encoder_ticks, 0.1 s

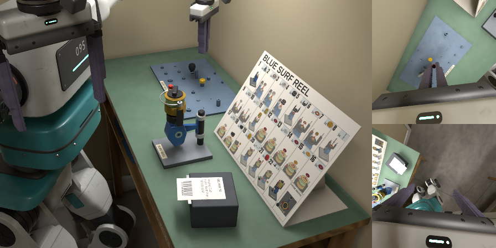R joints 164 61 -110 116 143 -115 100, 243 -278 405, 0 0 -100, -63 -78 0, 128. L joints 96 93 -84 102 92 -102 -7, 350 524 173, 1 1 -100, -29 -96 -1, 12. Torso joints 320. Base. Camera 552 -786 757, -16 81 -56, 98 20 1
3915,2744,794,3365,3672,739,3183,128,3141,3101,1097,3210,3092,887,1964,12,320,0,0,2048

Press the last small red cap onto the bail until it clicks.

3915,2745,794,3365,3672,739,3182,128,3150,3064,1132,3281,3132,848,2017,0,320,0,0,2048
